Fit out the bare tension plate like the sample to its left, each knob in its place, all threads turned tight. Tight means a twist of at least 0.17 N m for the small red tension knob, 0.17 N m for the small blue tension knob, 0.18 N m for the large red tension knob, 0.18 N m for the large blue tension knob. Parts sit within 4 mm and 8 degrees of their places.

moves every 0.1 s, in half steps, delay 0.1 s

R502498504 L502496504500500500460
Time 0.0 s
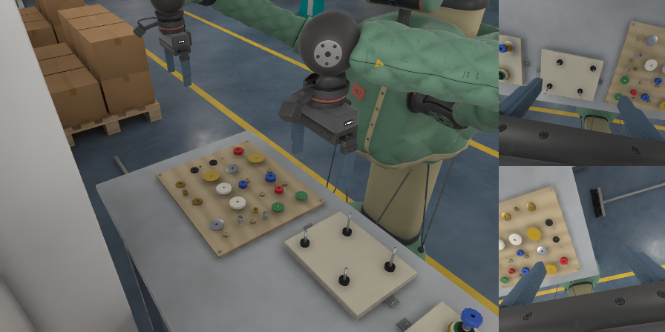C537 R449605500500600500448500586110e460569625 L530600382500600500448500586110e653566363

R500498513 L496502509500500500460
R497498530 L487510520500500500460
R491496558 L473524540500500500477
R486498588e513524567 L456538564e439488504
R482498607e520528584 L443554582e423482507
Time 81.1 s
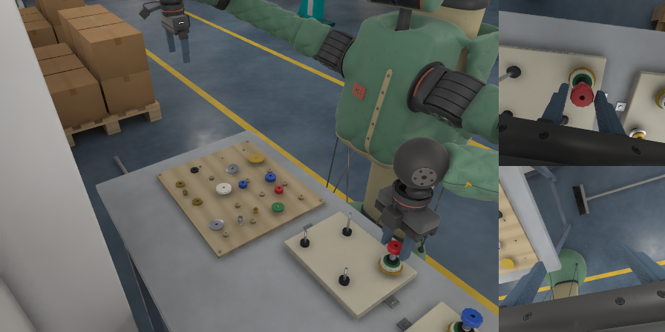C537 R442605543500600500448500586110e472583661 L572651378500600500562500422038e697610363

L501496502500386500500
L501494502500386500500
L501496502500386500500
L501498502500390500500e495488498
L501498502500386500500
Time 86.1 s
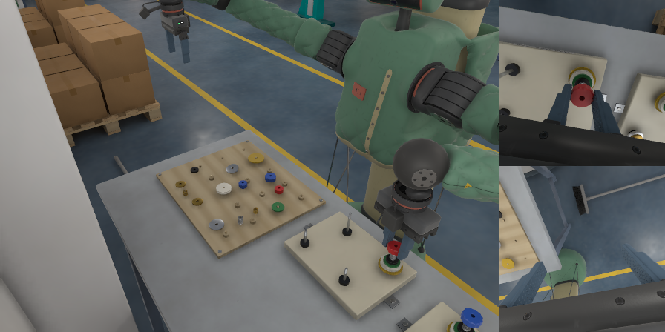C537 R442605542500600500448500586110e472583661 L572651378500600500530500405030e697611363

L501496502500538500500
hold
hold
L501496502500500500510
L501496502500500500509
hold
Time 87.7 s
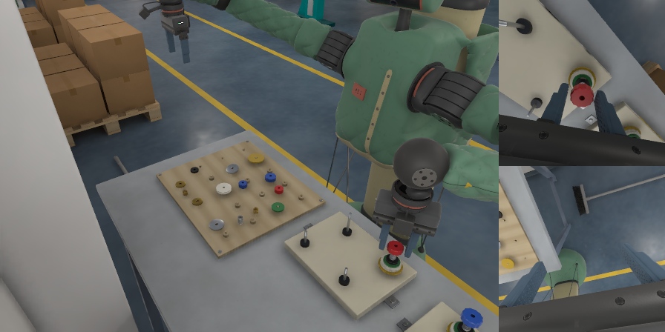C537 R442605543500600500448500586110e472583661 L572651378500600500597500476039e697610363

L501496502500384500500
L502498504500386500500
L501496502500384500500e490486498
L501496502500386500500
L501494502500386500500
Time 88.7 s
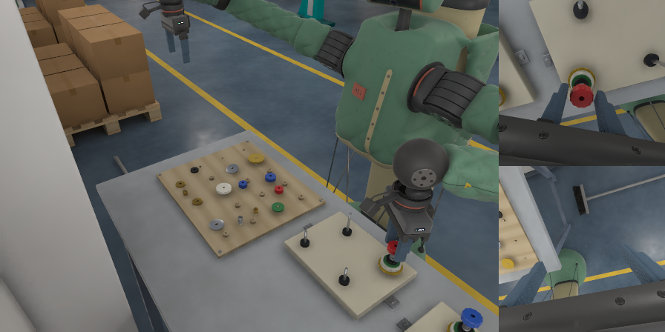C537 R442605542500600500448500586110e472583661 L572651378500600500473500596039e697609363

L501498502500386500500
L501496502500384500500e496492497
L501498502500384500500
L501496502500386500500
L502498504500384500500e496494497
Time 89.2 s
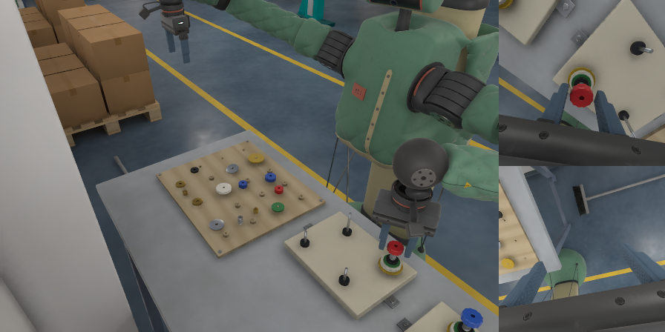C537 R442605543500600500448500586110e472583661 L572651378500600500403500526039e696609363

L503496501498382501500
L501496502498392501500
L501498502500430500500
L501498502501474502481
L501496502
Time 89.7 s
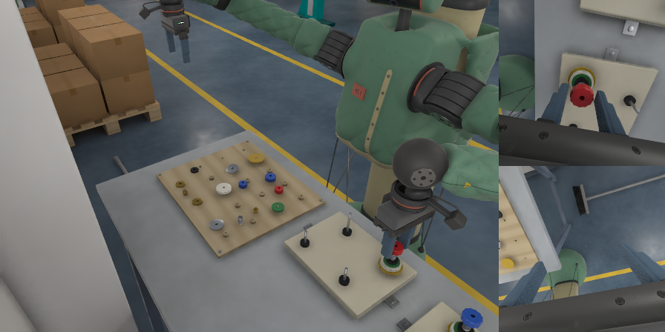C537 R442605543500600500448500586110e472583661 L572651378500600500416500446039e697610363

hold
hold
L501496502500508500500
L501496502500546500500e490486498
L501496502500588500500
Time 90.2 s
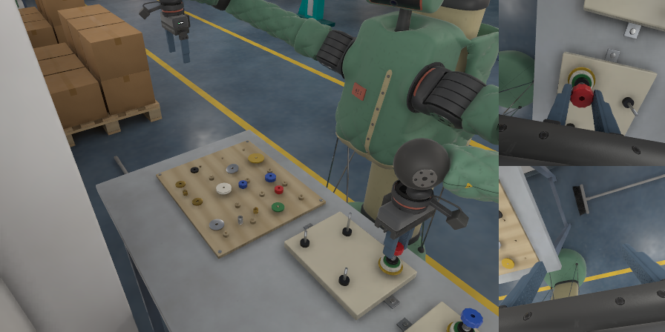C537 R442605542500600500448500586110e472583661 L572651378500600500414500450030e697609363

L501496502500610500500
L501496502499614498500
L501496502499614498500
L501496502498614501500e495490498
L501496502498612501500
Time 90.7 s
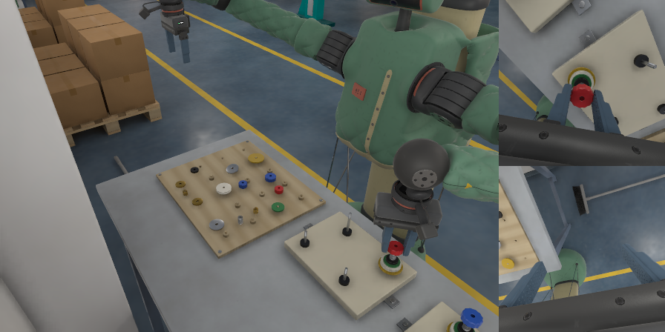C537 R442605542500600500448500586110e472583661 L572651378500600500410500544030e697609363

L501496502498612501500
L501496502498614501500
L501496502500612500500
L501496502500612500500e492490497
L501496502498614501500
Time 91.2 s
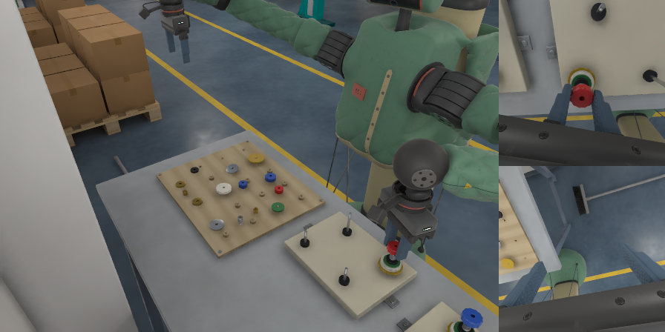C537 R442605543500600500448500586110e472583661 L572651378500600500491500600030e697610363

L501496502498612501500
L501496502500614500500
L501496502500614500500
L501496502500612500500e492492497
L501496502500612500500
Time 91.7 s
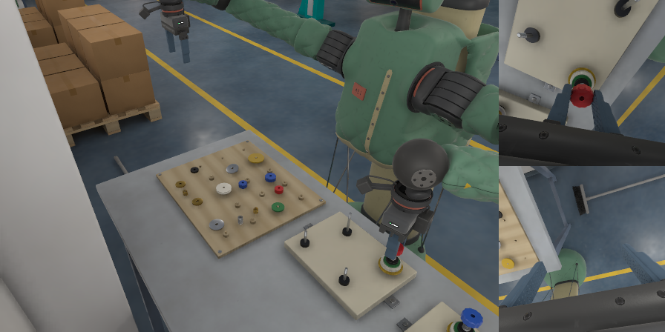C537 R442605542500600500448500586110e472583661 L572651378500600500580500560030e697610363

L501496502500616500500
L501496502500614500500e492492497
L501496502500612500500
L501496502500612500500
L501496502500612500500
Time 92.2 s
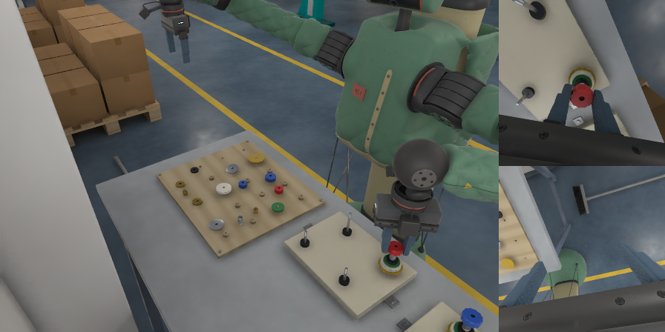C537 R442605542500600500448500586110e472583661 L572651378500600500596500472030e697610363

L501496502500612500500e492490497
L501496502500596500500
L501496502498578501500
L501496502498548501500
hold
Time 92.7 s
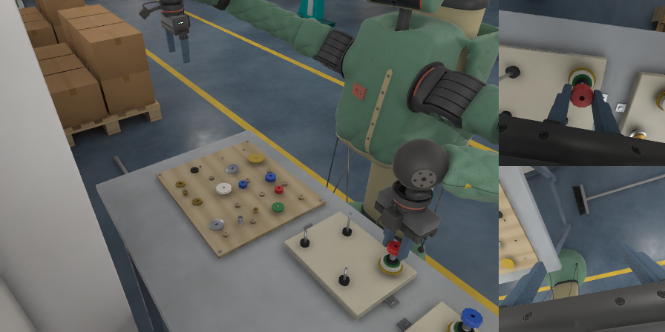C537 R442605543500600500448500586110e472583661 L572651378500600500536500407030e697610363

L501496502500508500500
hold
hold
L501496502500504500510
L501496502500504500509
hold
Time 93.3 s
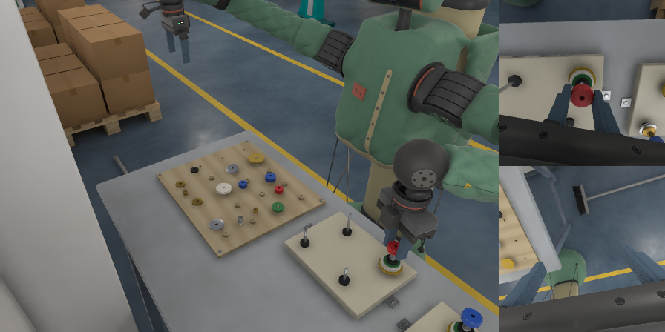C537 R442605543500600500448500586110e472583661 L572651378500600500532500405030e697610363

hold
hold
hold
L502482504
L499466507500496500520
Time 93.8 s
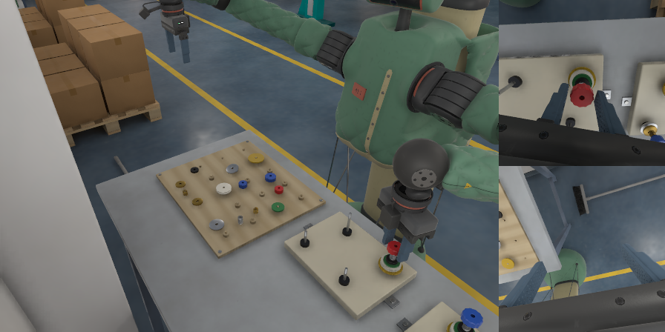C537 R442605542500600500448500586110e472583661 L572651378500600500531500405039e697610363

L487460524500482500500
L473464545500464500500
L456478569500442500500e437440485
L444490586500422500500e420428484
L440498595500414500500e408424486
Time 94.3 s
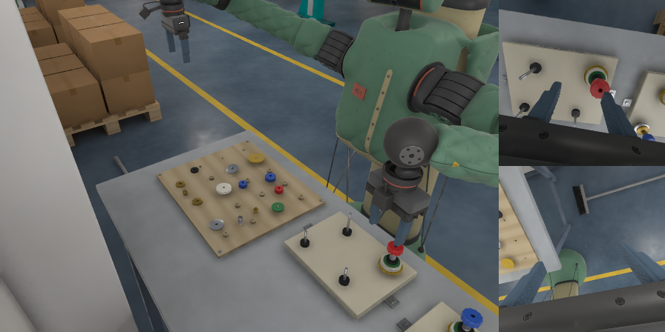C537 R442605542500600500448500586110e472583661 L565644388500600500559500419059e686599360

L437502598500410500500e397424486
L440504599500412500500e391426492
L437504598501412502500e386424499
L439506597501412502500e380428506
L439510597501412502500e377428512
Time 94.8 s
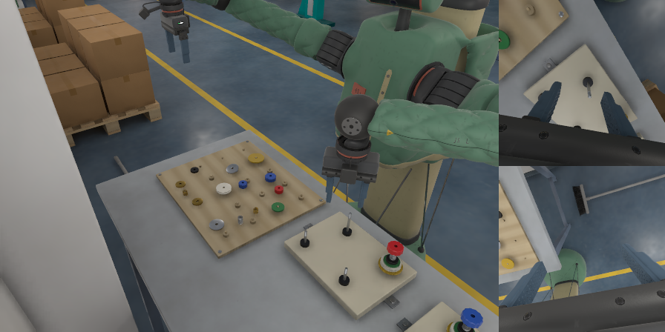C537 R442605543500600500448500585110e472583661 L548645414500600500599500487059e659579359

L439516597501412502500e373430519
L435518599501408502500e364430528
L437516598503408501500e364436537
L436516601503406501500e360438545
L436518601501408502500e360442554
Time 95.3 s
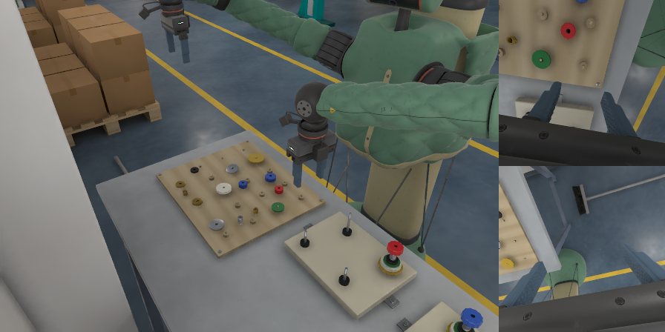C537 R442605543500600500448500586110e472583661 L532650439500600500578500563059e625560367

L435518602501406502500e359444566
L433518603501404502500e361446576
L431518604501402502500e362448587
L435520602501404502500e370454594
L437518598501408502500e383462596
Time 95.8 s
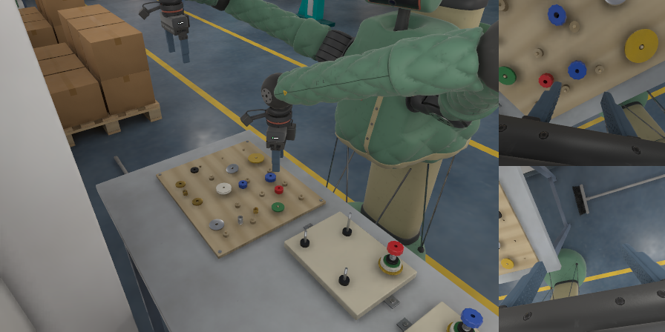C537 R442605543500600500448500586110e472582661 L513655467500600499503501600059e591544389

L444514586501418502500e401470592
L460508563501438502500e426480571
L477504538501462502500e453492541
L491500518501482502500e474502520
L498498505501494502500e485508505
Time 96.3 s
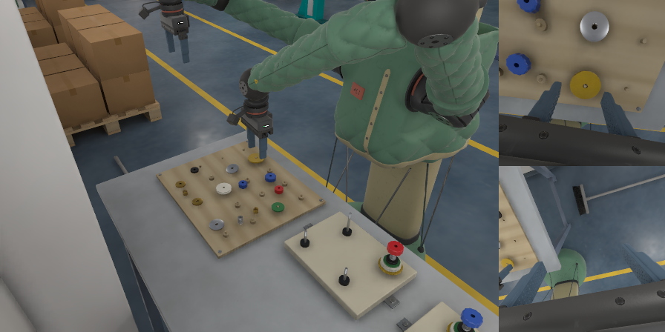C537 R442605543500600500448500585110e472582661 L502659484500600499449501586059e575538405

Le490508498
L502498499
hold
hold
L504498498
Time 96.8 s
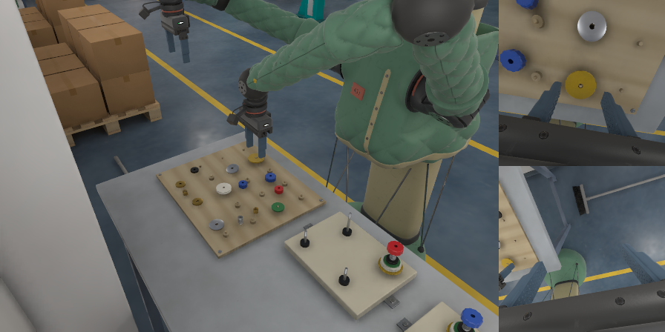C537 R442605543500600500448500586110e472582661 L502659484500600500448500586059e575538405

L504498496
hold
hold
hold
L502512499
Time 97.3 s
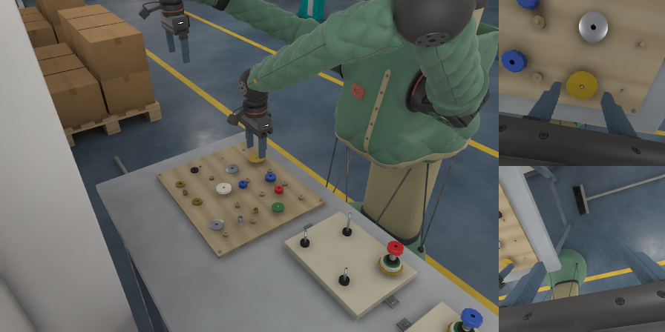C537 R442605543500600500448500586110e472582661 L502659484500600500448500586059e576538404

L502526499
L502530499
L502524499e478516504
L504512500e484510504
L504502500e489510501
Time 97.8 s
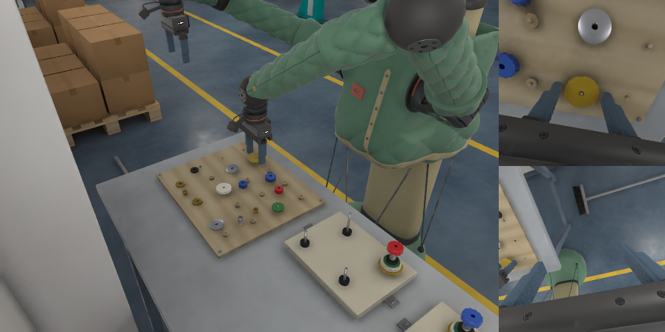C537 R442605543500600500448500586110e472582661 L502666484500600500448500586059e572540405

Le490510498
L502498499500500500486
hold
hold
hold
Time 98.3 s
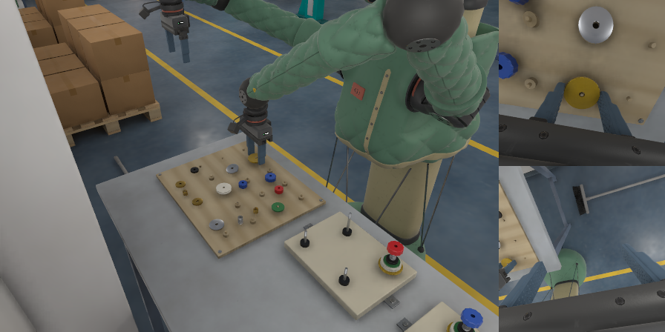C537 R442605543500600500448500586110e472582661 L502666484500600499448500586049e572540405

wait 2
L502484499
L504466498
L510442488e530488488
L519426475e549482478
L539430447500494500500e573486459
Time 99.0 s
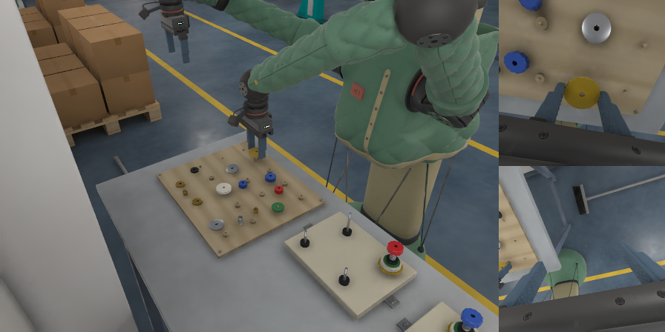C537 R442605543500600500448500585110e472582661 L504655481500600500448500586049e580536402

L555446421500490500500e590496444
L567466402502490499500e604506435
L571478395500490500500e606514434
L571484395499490498500e607522436
L573484395499490498500e612526442
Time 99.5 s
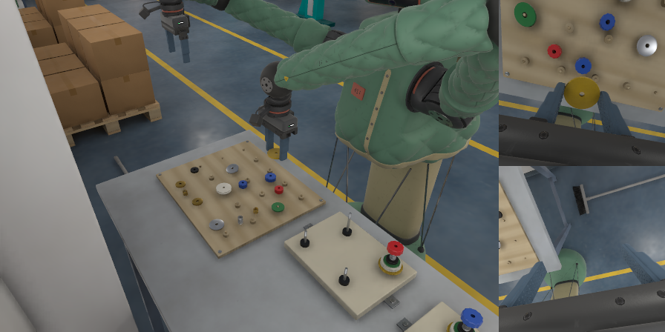C537 R442605543500600500448500586110e472582661 L520647457500600500441499581049e610537386

L573484392499490498500e618532446
L573482395498490501500e618538450
L573484392498490501500e622546453
L572484393499490498500e618550459
L573484392499490498500e619558465
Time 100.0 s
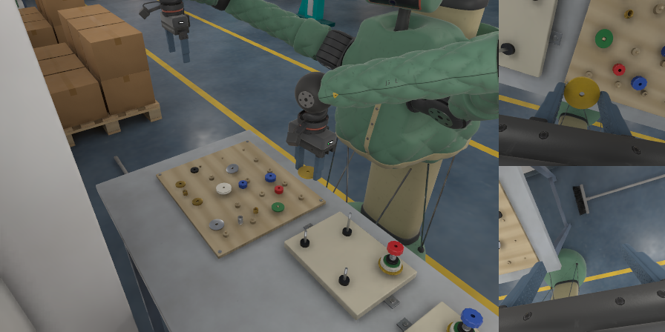C537 R442605543500600500448500586110e472583661 L536643433499600501435499576049e638545375

L572484393497490499500e617568466
L566486404497490499500e603598460
L557486413499492498500e584624454
L542490437499494498500e555608463
L527494460e527570478
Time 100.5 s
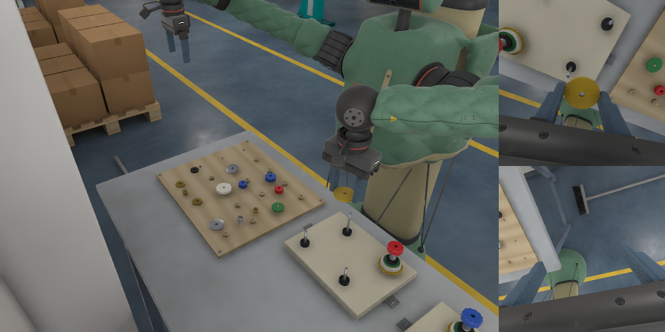C537 R442605543500600500448500586110e472583661 L554640406500600501429499570049e672574363

L513496482e508532489
L504496496500498500500
hold
hold
L501496502
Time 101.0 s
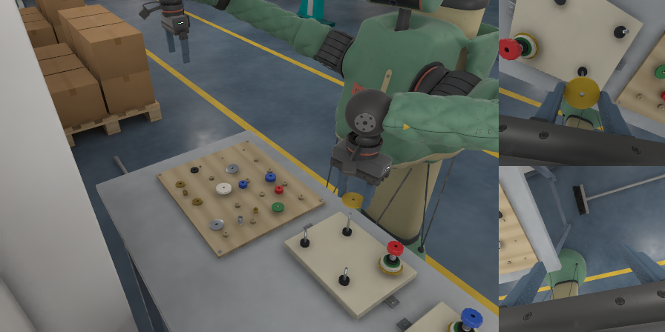C537 R442605543500600500448500585110e472583661 L555639404500600500428500569049e674578362

hold
L501496502
L500496504
hold
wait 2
L503516501e487516493
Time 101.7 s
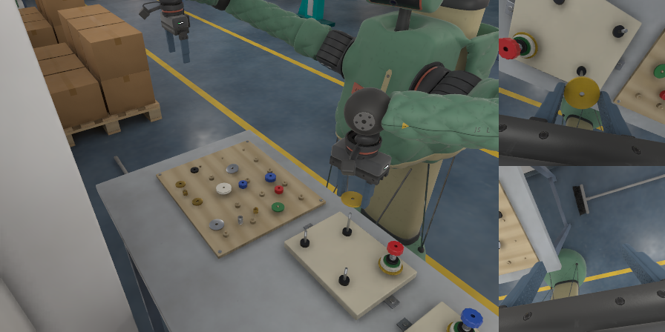C537 R442605543500600500448500586110e472583661 L555639404500600500428500569049e674578362

L503532501e488534486
L502544499e485544483
L502542499498504501500e486542485
L503538501498516501500
L503534501500534500500
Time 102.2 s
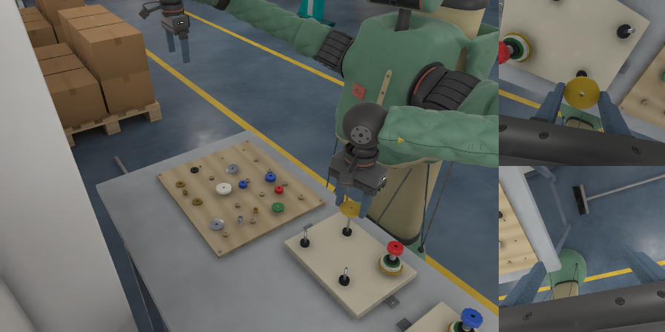C537 R442605543500600500448500586110e472583661 L555647404500600500428500570049e673586359

L501524502500564500500
L501514502500584500500e488508495
L501504502500558500500e489502496
L503498501500522500500
L503498501500504500500
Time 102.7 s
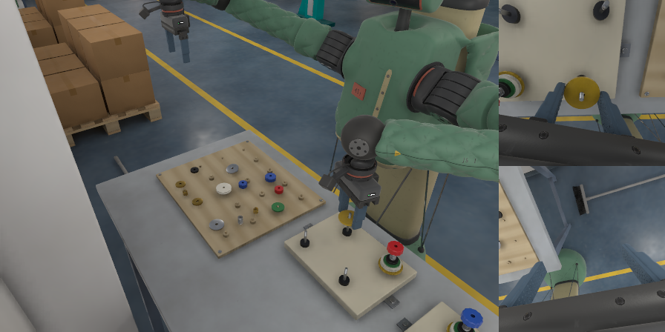C537 R442605543500600500448500586110e472583661 L555654404500600500472500596049e672591358

hold
hold
L501506502
L501518502
L503532501
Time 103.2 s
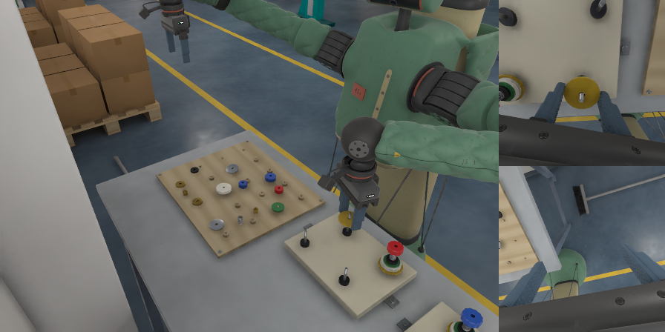C537 R442605543500600500448500586110e472583661 L555655404500600500472500596049e672591358

L503540501e485530492
L500534500
L500522500
L501508502
hold
